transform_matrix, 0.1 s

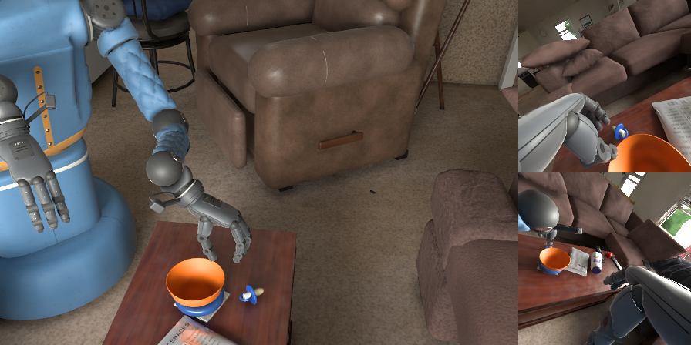R 595 -51 264, 0 0 -100, 100 0 0, 96, tips 17 -13 122, 29 106 123, 6 107 125, -18 107 121. L 782 223 120, 23 -6 -97, -65 -76 -11, 36, tips 17 -21 124, 26 -73 125, 6 -73 124, -15 -73 121. Camera 1424 -167 843, -66 49 -57, 59 80 1
right matrix: 0.000 1.000 -0.003 0.595 1.000 0.000 0.002 -0.051 0.002 -0.003 -1.000 0.264; gripper: 0.096; thumb: 0.017 -0.013 0.122; index: 0.029 0.106 0.123; middle: 0.006 0.107 0.125; ring: -0.018 0.107 0.121
left matrix: 0.728 -0.645 0.230 0.782 -0.652 -0.756 -0.056 0.223 0.210 -0.110 -0.972 0.120; gripper: 0.036; thumb: 0.017 -0.021 0.124; index: 0.026 -0.073 0.125; middle: 0.006 -0.073 0.124; ring: -0.015 -0.073 0.121

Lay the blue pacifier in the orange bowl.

right matrix: 0.000 1.000 -0.002 0.594 1.000 0.000 0.002 -0.051 0.002 -0.002 -1.000 0.265
left matrix: 0.807 -0.550 0.214 0.804 -0.541 -0.835 -0.105 0.249 0.236 -0.031 -0.971 0.119; index: 0.025 -0.073 0.125
